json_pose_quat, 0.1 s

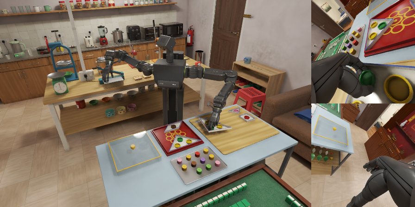R 360 -439 333, 0 0 -100, 100 0 0, 81, tips 13 -10 103, 18 89 104, 3 90 105, -11 90 102, -24 88 86. L 477 399 66, 0 1 -100, -96 27 0, 34, tips 13 -16 104, 21 -62 105, 5 -63 105, -9 -36 48, -17 -32 46. Base. Camera 1651 340 934, -83 -25 -50, -27 96 -4
{"right": {"position": [0.360, -0.439, 0.333], "rotation": [0.001, -0.706, -0.708, 0.001], "gripper": 0.081, "thumb": [0.013, -0.010, 0.103], "index": [0.018, 0.089, 0.104], "middle": [0.003, 0.090, 0.105], "ring": [-0.011, 0.090, 0.102], "little": [-0.024, 0.088, 0.086]}, "left": {"position": [0.477, 0.399, 0.066], "rotation": [0.001, -0.604, 0.797, 0.002], "gripper": 0.034, "thumb": [0.013, -0.016, 0.104], "index": [0.021, -0.062, 0.105], "middle": [0.005, -0.063, 0.105], "ring": [-0.009, -0.036, 0.048], "little": [-0.017, -0.032, 0.046]}, "base": [0.000, 0.000, 0.000]}

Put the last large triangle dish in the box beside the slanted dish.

{"right": {"rotation": [0.001, -0.706, -0.708, 0.000]}, "left": {"position": [0.498, 0.328, 0.066], "rotation": [0.002, -0.518, 0.855, -0.002], "gripper": 0.019, "thumb": [0.015, -0.038, 0.098], "index": [0.019, -0.051, 0.103], "middle": [0.005, -0.051, 0.102], "ring": [-0.009, -0.036, 0.047]}}
